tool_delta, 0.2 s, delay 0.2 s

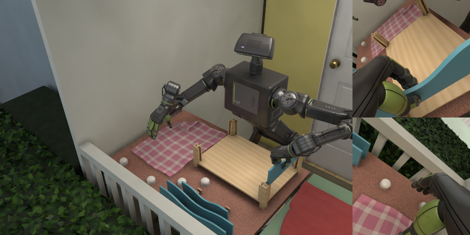R -137 1061 1385, 0 100 0, -72 0 -69, 96, tips 15 -12 123, 21 106 124, 4 106 125, -13 107 122, -28 104 102. L 398 1105 1152, 3 100 2, 68 0 -73, 4, tips 16 -32 124, 24 -51 125, 7 -51 125, -10 -43 56, -22 -41 51. Base. Camera 1281, -4 58 82, 100 6 0

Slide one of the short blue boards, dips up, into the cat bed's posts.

L500500505500500500496t502486496i498506497m499506497r500500501l500500500 B500500500
